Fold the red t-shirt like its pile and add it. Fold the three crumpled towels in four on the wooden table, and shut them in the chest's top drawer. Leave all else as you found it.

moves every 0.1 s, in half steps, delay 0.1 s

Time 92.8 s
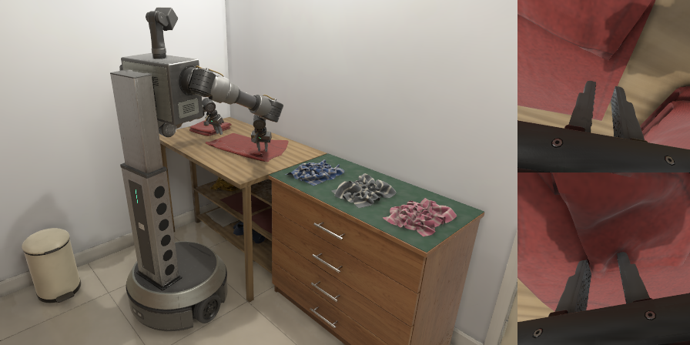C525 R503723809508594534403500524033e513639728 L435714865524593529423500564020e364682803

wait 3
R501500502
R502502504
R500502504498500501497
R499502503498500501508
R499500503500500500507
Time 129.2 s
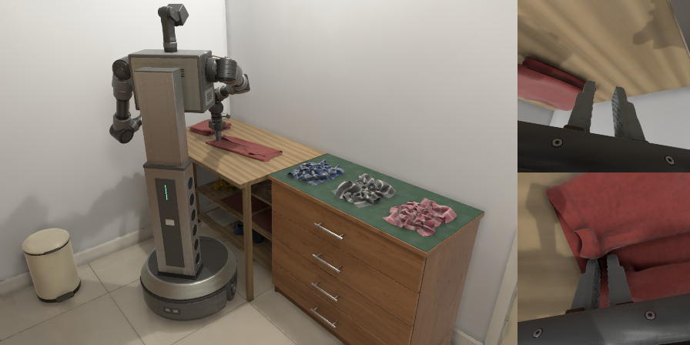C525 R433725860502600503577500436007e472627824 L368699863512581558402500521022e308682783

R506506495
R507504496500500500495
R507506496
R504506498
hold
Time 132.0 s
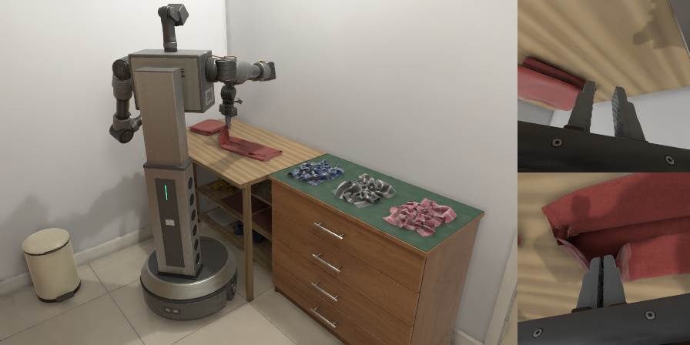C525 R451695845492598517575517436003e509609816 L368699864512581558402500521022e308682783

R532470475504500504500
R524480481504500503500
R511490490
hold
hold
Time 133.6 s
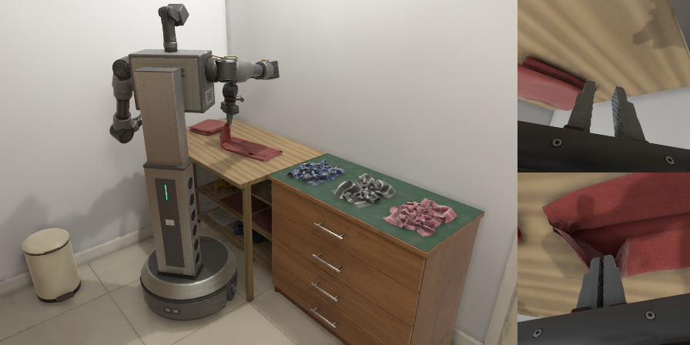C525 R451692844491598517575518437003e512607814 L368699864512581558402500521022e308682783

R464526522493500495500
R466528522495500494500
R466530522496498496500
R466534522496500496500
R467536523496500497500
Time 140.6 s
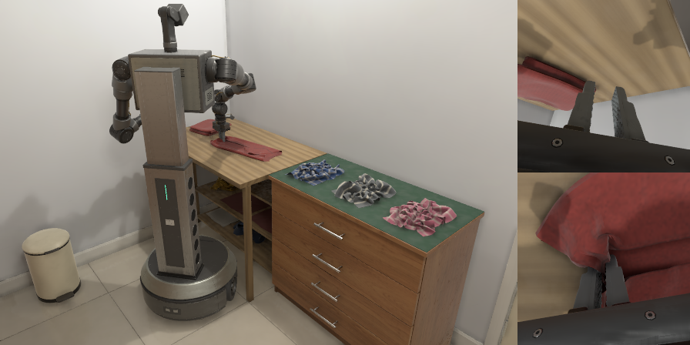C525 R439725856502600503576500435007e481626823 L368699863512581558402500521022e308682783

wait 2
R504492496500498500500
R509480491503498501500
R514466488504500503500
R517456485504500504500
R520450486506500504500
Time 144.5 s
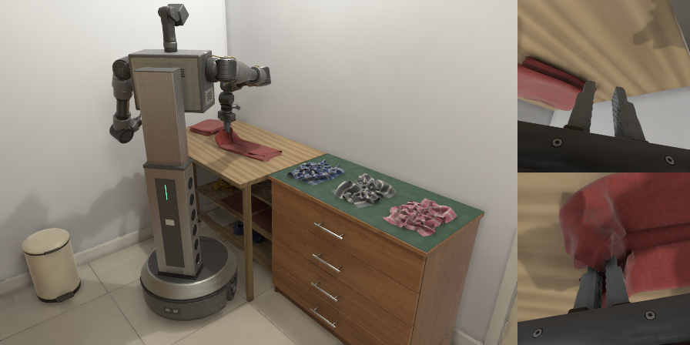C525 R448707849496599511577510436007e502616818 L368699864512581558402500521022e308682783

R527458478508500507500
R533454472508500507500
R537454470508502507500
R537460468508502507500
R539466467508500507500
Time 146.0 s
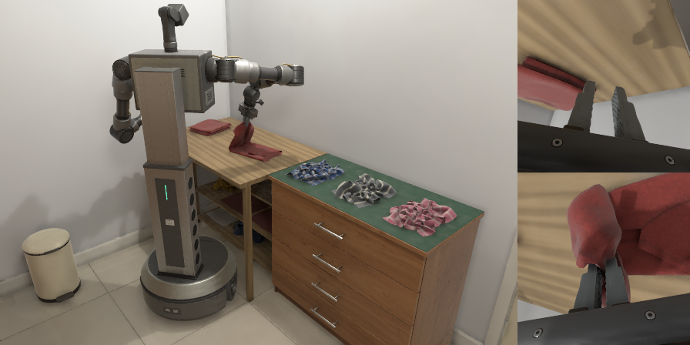C525 R478689823480593532571536440007e545608774 L368699863512581558402500521022e308682783

R548524458508502507500
R546526461508500507500
R545530464510500506500
R541532466510502506500
R541536466507502505500
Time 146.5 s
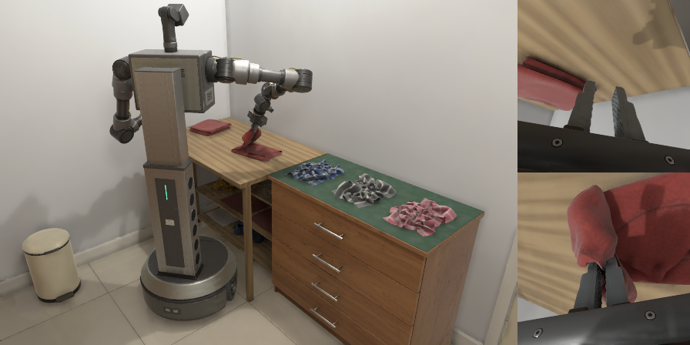C525 R490695813475589539569545443007e552609749 L368699863512581558402500521022e308682783

R539540467507502505500
R536544469508500507500
R534546470508500507500
R532546470507500505500
R531548473506502504500
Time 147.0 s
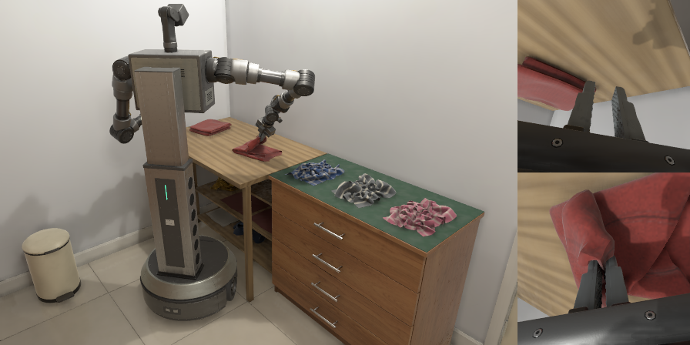C525 R500706805470584545565552445007e553608735 L368699863512581558402500521022e308682783

R529548474506502504500
R523542479504502504500
R515530486
R506516495501500502500
hold
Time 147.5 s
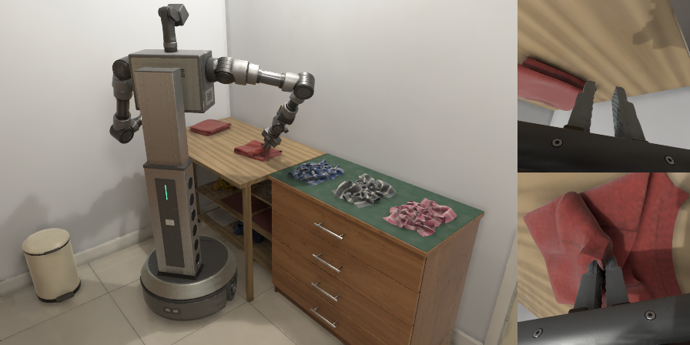C525 R507717799468581549563557447007e552611733 L368699863512581558402500521022e308682783

hold
R500498500
hold
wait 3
R500500500502500499503
R500498500502500499513
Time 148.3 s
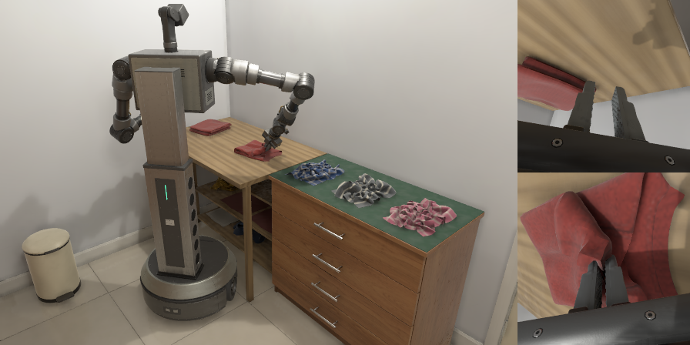C525 R507717799468581549563557447007e552611733 L368699864512581558402500521022e308682783

hold
R498498501500502500510
hold
hold
R500498500502500499500
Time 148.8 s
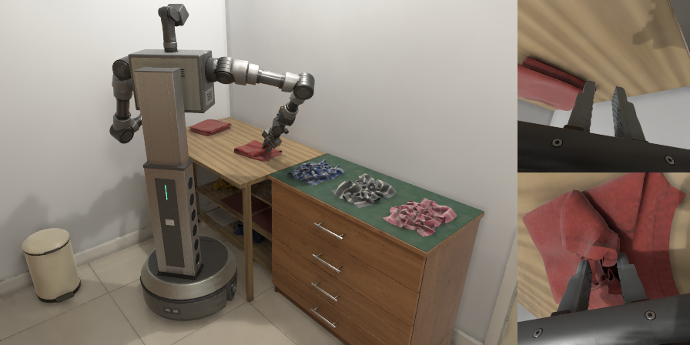C525 R507717799468581550562557447030e552611732 L368699864512581558402500521022e308682783

hold
hold
hold
R511486490497498499503
R520470481492500497508
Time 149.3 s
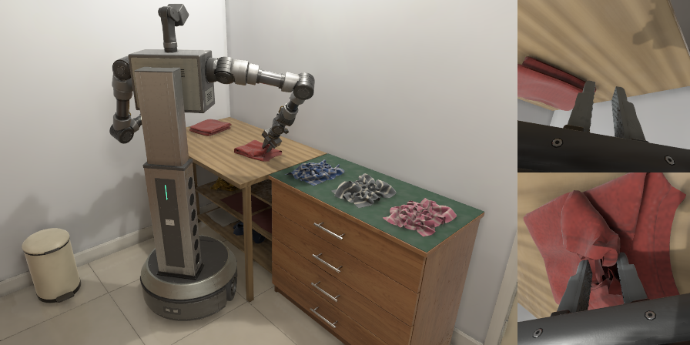C525 R507717799469580550563557447030e552611732 L368699863512581558402500521022e308682783

R521462480487506497500
R512464489487512500506
R504468496486520507500
R502474499485528510506
R499476503486532512500
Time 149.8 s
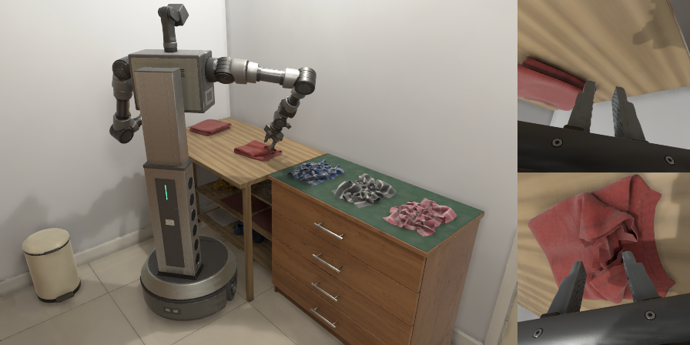C525 R510709796472585544558552437044e553604727 L368699863512581558402500521022e308682783

R496478502486532512506
R497480504486530512500
R496482504486530512506
R496486504485532510500
R495488503485532510506
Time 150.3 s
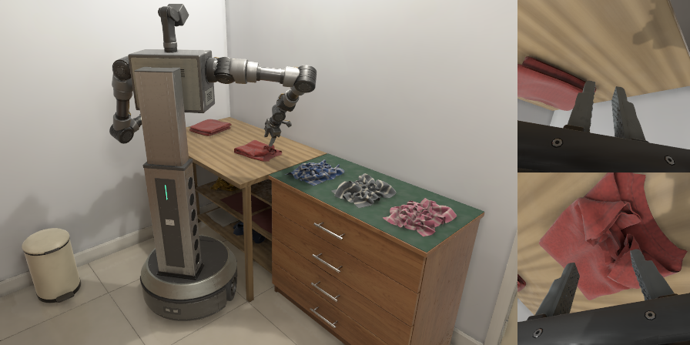C525 R510703796475588541532547418062e553602727 L368699863512581558402500521022e308682783

R496490504486530512500
R496494504486530512506
R495496503486532512500
R495498503485532510505
R494498505485532510500
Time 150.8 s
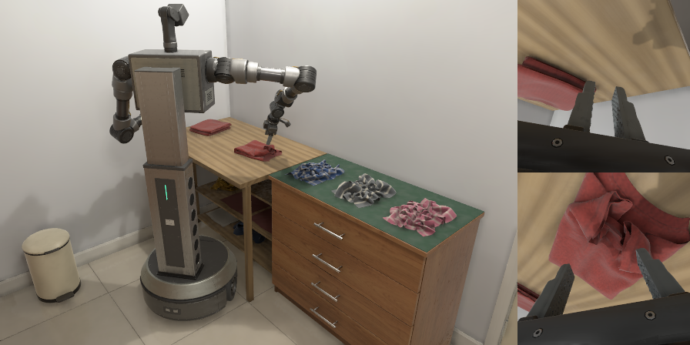C525 R509701797477590536503538407074e553602729 L368699864512581558402500521022e308682783

R494500505485532510506e501504524
R494500505485530510500
R495500507485530510506
R491500504483532511500
R492500506483532511505
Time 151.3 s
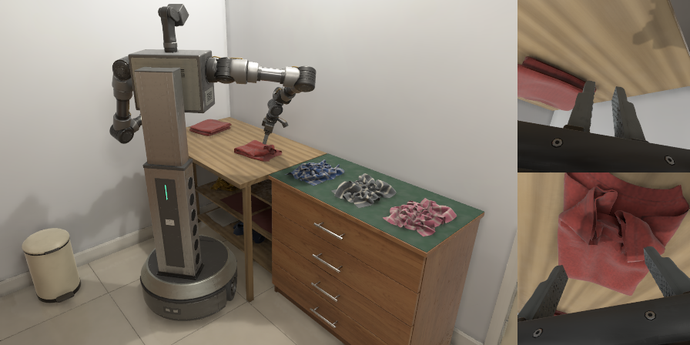C525 R507701799478593530474524406091e553603734 L368699864512581558402500521022e308682783

R492500506485530510500
R490500507485530510506
R490500507484532508500
R491500509484530508500
R493500508488524508500
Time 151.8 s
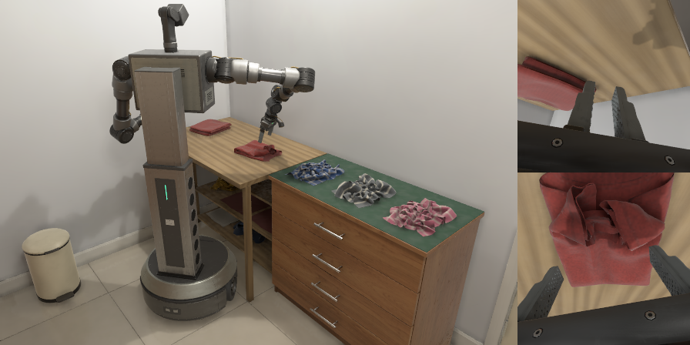C525 R505701800477595523447507416102e553606740 L368699863512581558402500521022e308682783

R494500505492518506500
hold
R497500499498502501503
R500500500500500500500
hold
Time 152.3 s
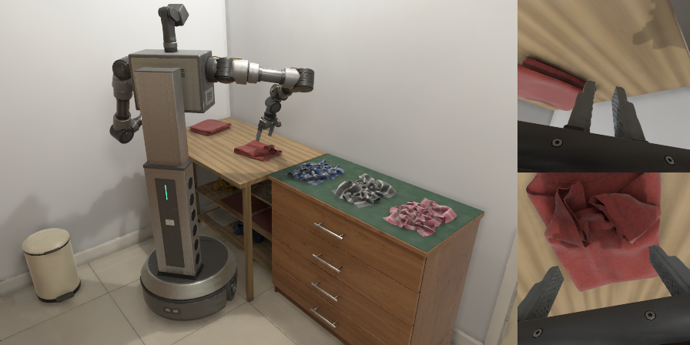C525 R504701801476595520436500423102e553607743 L368699864512581558402500521022e308682783

hold
hold
hold
R488502508498500496497
R475508517496500496494
R464514527495500494500
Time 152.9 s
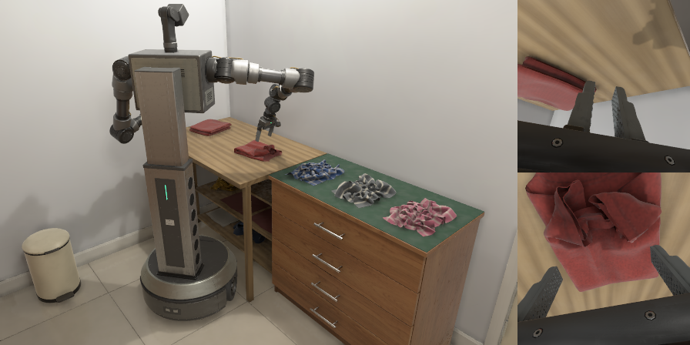C525 R502701802477595519436500423099e553607744 L368699863512581558402500521022e308682783

R462520530494500492496
R464526527493500490500
R471530522493500490500
R479532515493500490500e478520563
R485536510493500490500e475520557
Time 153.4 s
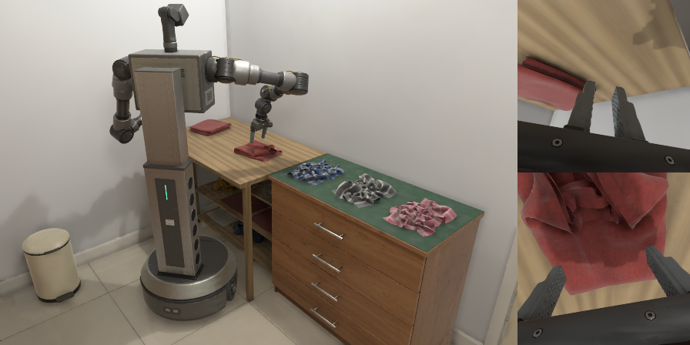C525 R494708809484598514436500423095e548615761 L368699864512581558402500521022e308682783

R492540506493500490500e476524546
R496544502493500490497
R498538501495500494500
R499530498496500496500
hold
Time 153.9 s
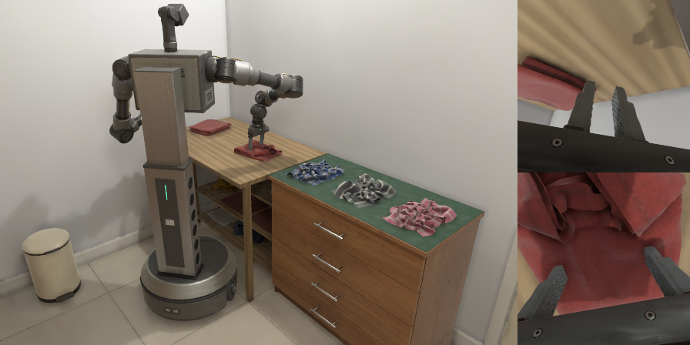C525 R492718810491599508436500423092e543620772 L368699864512581558402500521022e308682783

hold
R500500500
hold
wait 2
R508500494
R516500487501500502503
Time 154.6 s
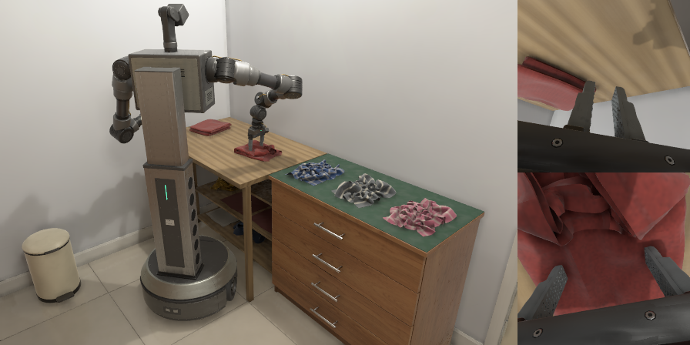C525 R492719810492599507436500423092e542622773 L368699864512581558402500521022e308682783

R523500479
R529500477504500503505
R532500475504500503500
R532500475502500504504
R531502473502500504500
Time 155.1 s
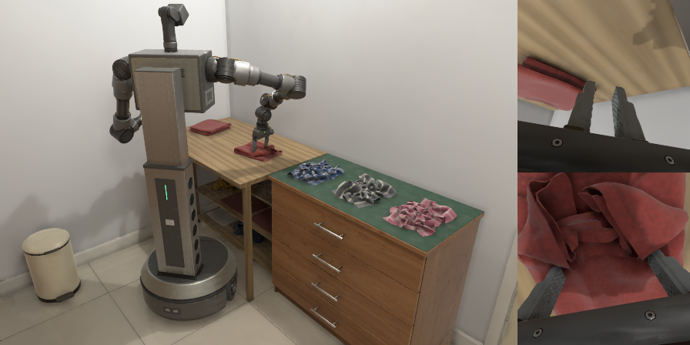C525 R499719804490599509436500423101e546620764 L368699863512581558402500521022e308682783

R532502475504500504505
R530500476505500506500
R529500474504500504505
R529502474504500504500
R530502476504500504500
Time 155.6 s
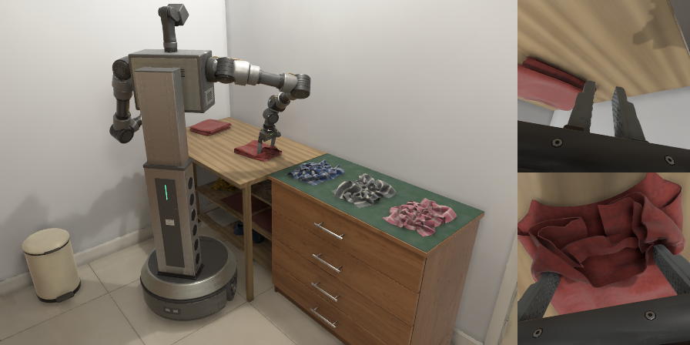C525 R507719798486598512436500423110e550616752 L368699863512581558402500521022e308682783

R532502475504500504500
R534504474504502504500
R532506470503502505500
R531504473503500505500
R529502474
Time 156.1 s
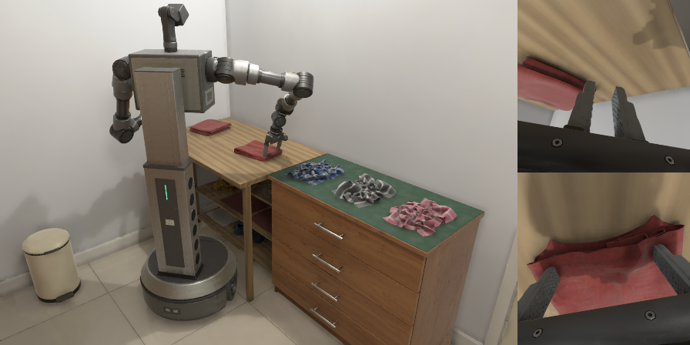C525 R515721791482597515435500424110e552612741 L368699863512581558402500521022e308682783

R529498477503500501500
R525488478503500501500
R526476476
R521466483
R512462489
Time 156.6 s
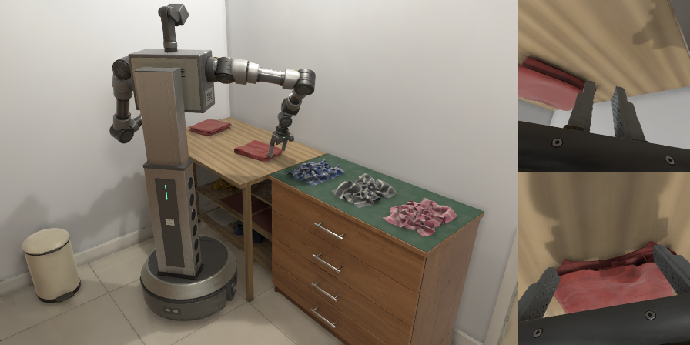C525 R522717785481597517436500424110e553607733 L368699864512581558402500521022e308682783

R506462495496500497500
R502462499
R497460504496500496500
R495460503496500496500
R496466504
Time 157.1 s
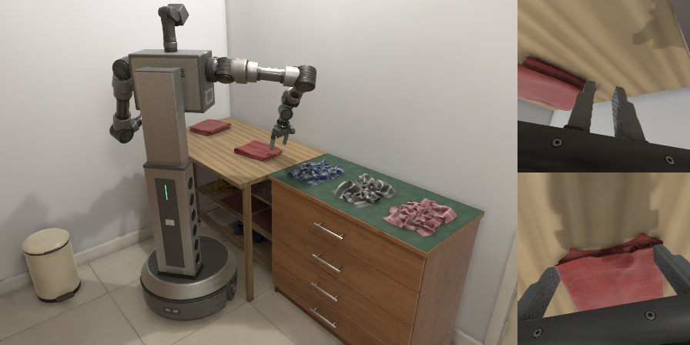C525 R523707784483597514436500424110e553602729 L368699864512581558402500521022e308682783

R497476504499500498500
R497488504499500498500
hold
hold
hold
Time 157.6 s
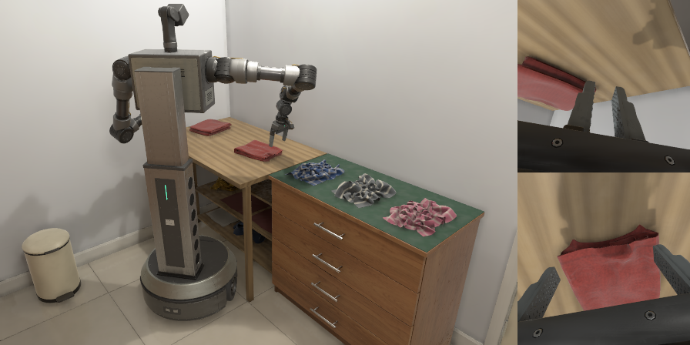C525 R523703785485598513436500424110e553600729 L368699864512581558402500521022e308682783

R499498498
R499490498e501488502 L500490500e500490500
R500474500e501472502 L500474500e500474500
R501460502e501460502 L500460500e500460500
R499460498e501458502 L500458500e498456501
R499470498e501468502 L499470498e498466501
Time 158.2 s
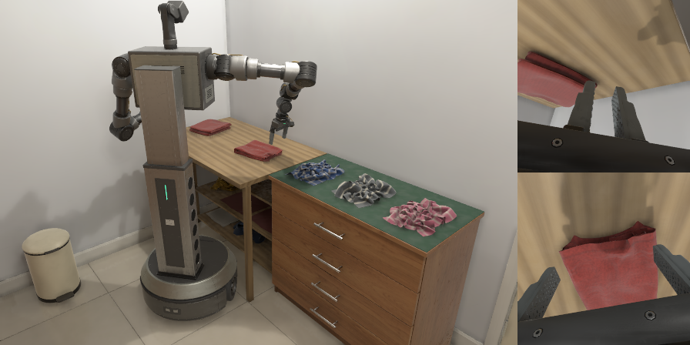C525 R523698785485598513436500424110e554595729 L368695864512581558402500521022e308677783

L498486501e498482501
L498498501
hold
R500498500
hold
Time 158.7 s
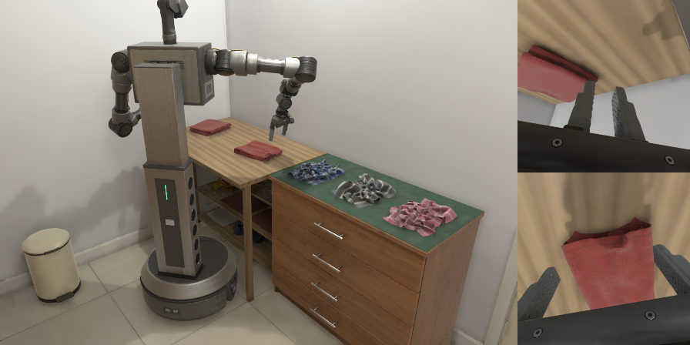C525 R523695785485598513436500424110e554591729 L368691864512581558402500521022e307673783

B500500499
B500500493
B500500481
L502500499 B500500467
L504498498 B500500454
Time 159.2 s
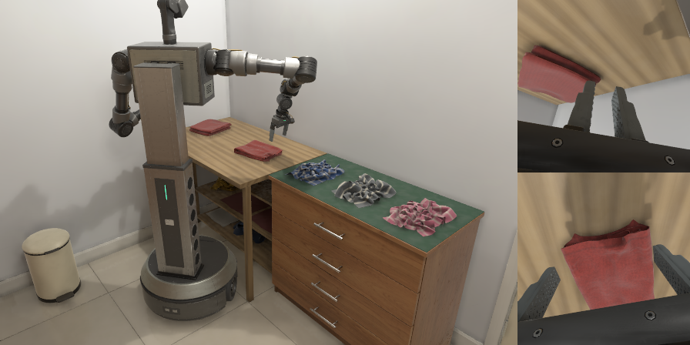C525 R524694782485598514434500425110e553591726 L371691864513581557403500523022e309673785

R502500496 B500500444
L502498499 B500500435
B500500428
R499500498 L500500500 B500500423
B500500420
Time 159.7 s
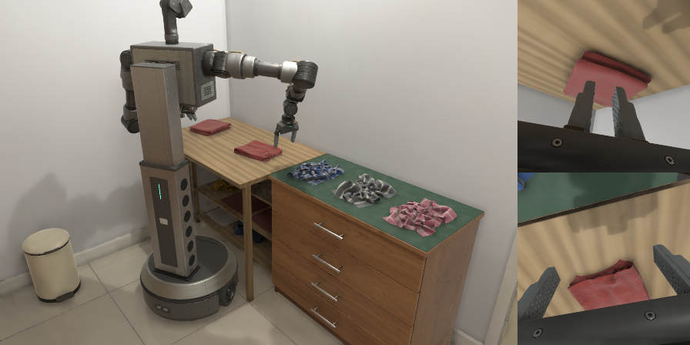C525 R531694754488598516420500440110e548591692 L399691865525581553409500542022e321673801

L501500499 B500500420
B500500422
B500500426
B500500434
B500500442
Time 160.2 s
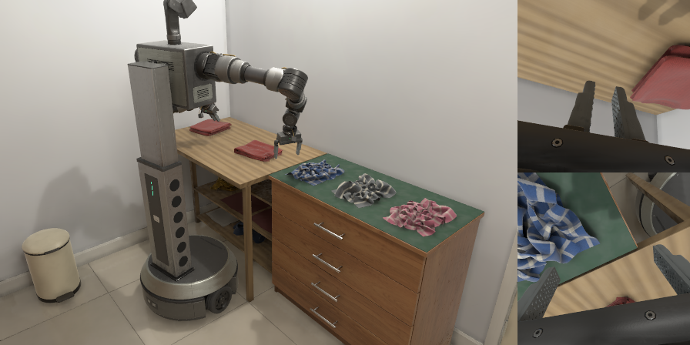C525 R531695713493598519406500465110e530591650 L436691858539581544425500566022e343673819

L499500502 B500500452
B500500463
R501498503 L497500501 B500500476
R500498504
L497500503
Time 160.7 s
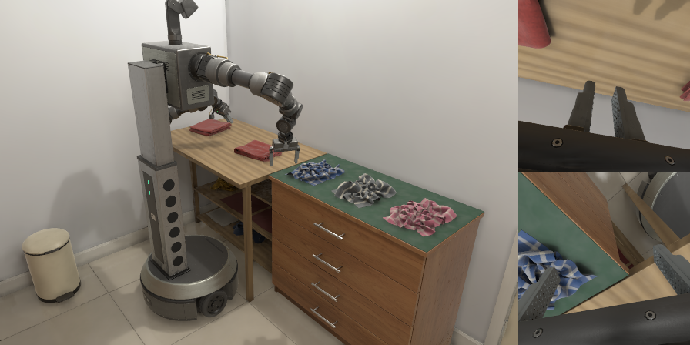C525 R526695691496598520402500481110e515591629 L455691849545581537437500577022e357673826

R500500504
hold
hold
hold
E507500
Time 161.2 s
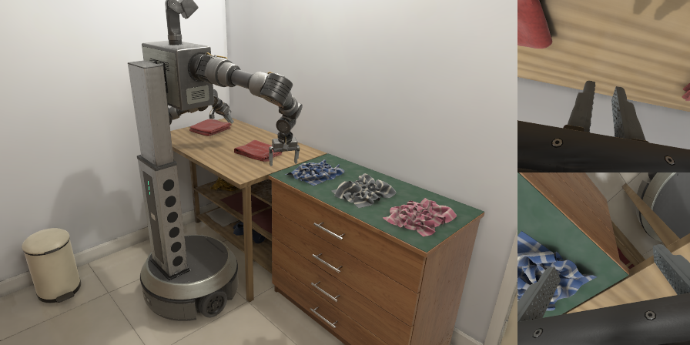C525 R526694692496598520402500481110e515591629 L455691850546581537437500578022e357673825

E530500
E562500
E593500
E609500
E606500
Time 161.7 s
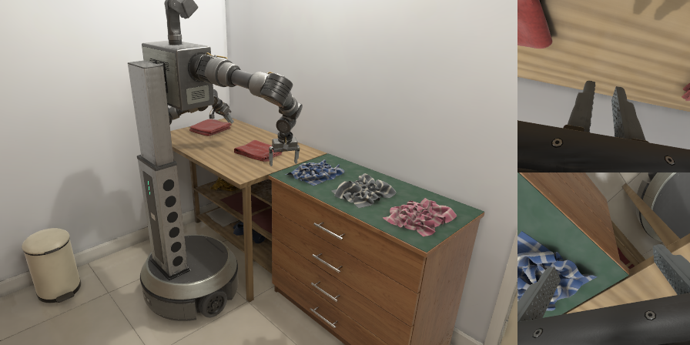C525 R526694692496598520402500481110e515591629 L455691850546581537437500578022e357673825

E581500
hold
hold
hold
hold
